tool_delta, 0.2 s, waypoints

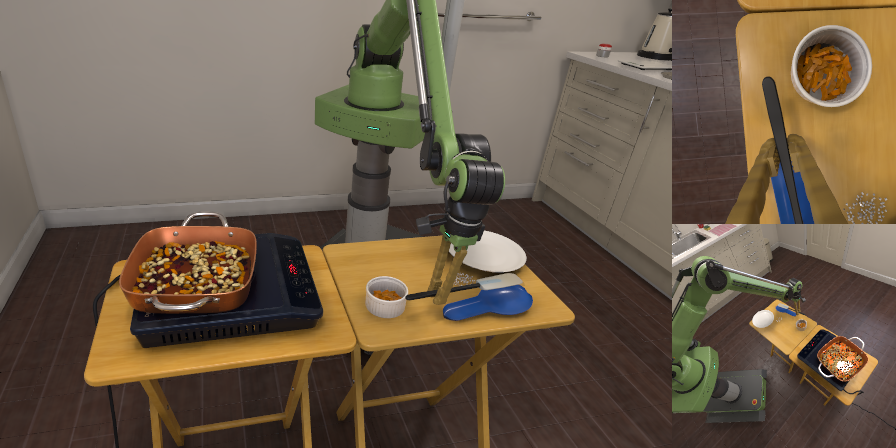R 240 597 791, -10 99 4, -37 -7 93, 7. Camera 667, 3 49 87, 100 -5 0

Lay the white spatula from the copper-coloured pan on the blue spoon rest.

R491497512500499501493
